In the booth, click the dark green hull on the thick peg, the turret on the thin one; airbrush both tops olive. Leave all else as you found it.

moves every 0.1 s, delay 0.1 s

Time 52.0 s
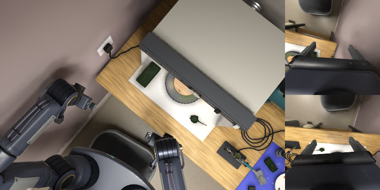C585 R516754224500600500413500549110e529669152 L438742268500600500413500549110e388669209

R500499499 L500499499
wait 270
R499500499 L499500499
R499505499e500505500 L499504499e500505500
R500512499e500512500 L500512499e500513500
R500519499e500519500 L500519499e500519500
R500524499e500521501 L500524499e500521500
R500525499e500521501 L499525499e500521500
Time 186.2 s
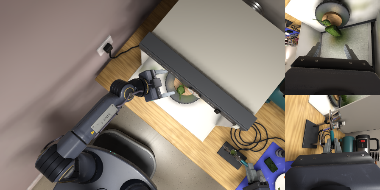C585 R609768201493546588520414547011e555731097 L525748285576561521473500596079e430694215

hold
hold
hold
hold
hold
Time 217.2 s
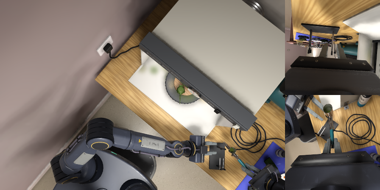C585 R603766198463589527578514561011e549706164 L578782215587550496505500600028e460716235

hold
hold
hold
hold
hold
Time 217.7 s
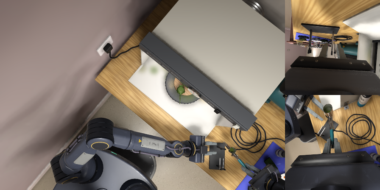C585 R603766198463589527578514561011e549706164 L578782215587550496505500600028e460716235

hold
hold
hold
hold
R499500499
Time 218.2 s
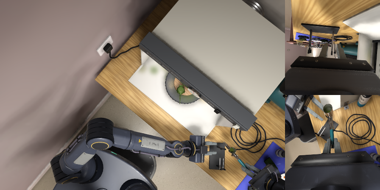C585 R603766198463589527578514561011e549706164 L578782215587550496505500600028e460716235

R500502499500501500500
R501506500500503500500
R502509500501504500500
R504512499501505500500
R506514499501505501500 L499499500
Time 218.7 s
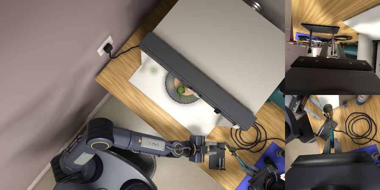C585 R604769198464589529580514558011e549707164 L578782215587550496505500600028e460716235

R508514500501506501500 L501500500
R510511500501506500500 L503501500
R512508500501506500500 L507504499
R513505500501506500500 L510506499
R514505500501506500500 L513508499
